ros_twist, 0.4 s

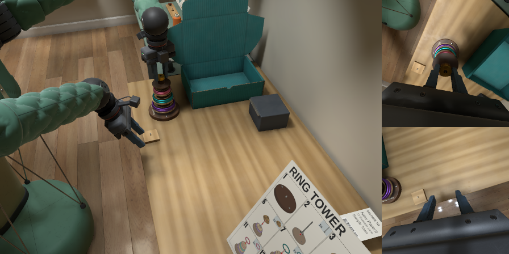R 661 -16 125, 47 16 -87, 32 -95 0, 48. L 659 263 169, 0 0 -100, 72 69 0, 28. Base. Camera 963 -679 816, -15 72 -68, 98 18 -2

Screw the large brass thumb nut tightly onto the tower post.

right_twist: {linear: {x: 0.000, y: 0.000, z: 0.000}, angular: {x: 0.00, y: 0.00, z: 0.00}}
right_gripper: {position: 0.048}
left_twist: {linear: {x: 0.000, y: 0.001, z: -0.001}, angular: {x: 0.00, y: 0.02, z: -2.00}}
left_gripper: {position: 0.018}
cmd_vel: {linear: {x: 0.000, y: 0.000}, angular: {z: 0.000}}
